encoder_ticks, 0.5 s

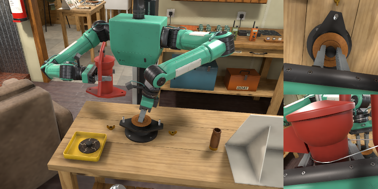R joints 59 32 -54 99 -43 51 -63, 561 26 206, -19 98 0, 98 19 -1, 68. L joints 108 41 -114 88 -66 67 140, 668 211 80, 5 -25 -97, -98 -17 0, 24. Torso joints 519. Base. Camera 1452 444 677, -83 -25 -51, -29 96 1
2718,2415,1436,3174,1563,2623,1332,68,3281,2510,752,3049,1292,2813,3645,24,519,0,0,2048

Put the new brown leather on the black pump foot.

2725,2417,1435,3177,1561,2622,1338,58,3267,2511,748,3052,1282,2797,3645,0,520,0,0,2048
